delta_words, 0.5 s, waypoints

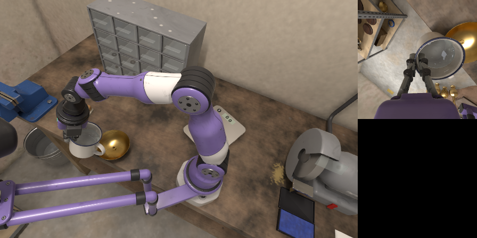R -255 499 265, -36 93 -3, 87 35 34, 4. Camera 1525, 9 82 57, 99 -11 0

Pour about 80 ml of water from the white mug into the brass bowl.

R up 1 tipaway 0 close 4
